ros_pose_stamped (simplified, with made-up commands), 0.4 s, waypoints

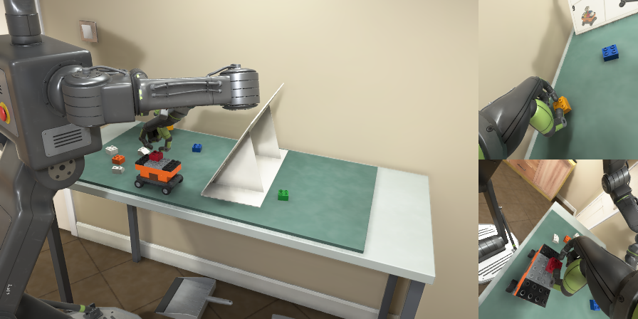R 348 2 125, 0 0 -100, -37 93 0, 11, tips 18 29 107, 18 65 108, 7 45 63, -10 43 56, -22 42 51. L 607 280 58, 0 0 -100, -91 41 1, 7, tips 18 -31 106, 18 -63 108, 6 -45 63, -10 -43 56, -22 -42 51. Base. Camera -330 -966 693, 66 60 -45, 69 -73 4
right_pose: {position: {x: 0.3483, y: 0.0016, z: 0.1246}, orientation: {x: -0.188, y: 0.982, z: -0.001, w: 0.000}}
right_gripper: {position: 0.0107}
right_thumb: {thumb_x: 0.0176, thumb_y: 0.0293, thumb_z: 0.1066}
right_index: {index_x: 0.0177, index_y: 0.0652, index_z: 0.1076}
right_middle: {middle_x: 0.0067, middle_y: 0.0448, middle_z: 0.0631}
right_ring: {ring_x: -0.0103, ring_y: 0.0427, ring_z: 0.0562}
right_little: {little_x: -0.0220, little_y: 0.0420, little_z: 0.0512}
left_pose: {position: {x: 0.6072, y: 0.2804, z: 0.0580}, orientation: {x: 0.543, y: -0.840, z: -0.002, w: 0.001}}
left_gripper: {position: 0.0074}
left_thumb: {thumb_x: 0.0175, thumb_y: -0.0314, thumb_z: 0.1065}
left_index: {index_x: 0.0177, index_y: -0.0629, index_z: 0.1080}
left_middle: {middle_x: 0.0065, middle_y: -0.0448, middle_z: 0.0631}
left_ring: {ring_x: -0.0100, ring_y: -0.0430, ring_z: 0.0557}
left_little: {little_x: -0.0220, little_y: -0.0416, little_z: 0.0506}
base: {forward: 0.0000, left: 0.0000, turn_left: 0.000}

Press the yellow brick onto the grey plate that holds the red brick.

right_pose: {position: {x: 0.3381, y: -0.0907, z: 0.1287}, orientation: {x: -0.093, y: 0.996, z: -0.001, w: 0.001}}
right_gripper: {position: 0.0111}
right_thumb: {thumb_x: 0.0177, thumb_y: 0.0283, thumb_z: 0.1067}
right_index: {index_x: 0.0178, index_y: 0.0659, index_z: 0.1076}
right_middle: {middle_x: 0.0067, middle_y: 0.0437, middle_z: 0.0720}
right_ring: {ring_x: -0.0103, ring_y: 0.0404, ring_z: 0.0626}
right_little: {little_x: -0.0222, little_y: 0.0402, little_z: 0.0566}
left_pose: {position: {x: 0.5617, y: 0.2232, z: 0.0828}, orientation: {x: 0.477, y: -0.879, z: -0.003, w: -0.001}}
left_gripper: {position: 0.0000}
left_thumb: {thumb_x: 0.0176, thumb_y: -0.0374, thumb_z: 0.1035}
left_index: {index_x: 0.0187, index_y: -0.0569, index_z: 0.1050}
left_middle: {middle_x: 0.0065, middle_y: -0.0448, middle_z: 0.0630}
left_ring: {ring_x: -0.0101, ring_y: -0.0432, ring_z: 0.0557}
left_little: {little_x: -0.0216, little_y: -0.0416, little_z: 0.0505}
base: {forward: 0.0001, left: -0.0002, turn_left: 0.000}
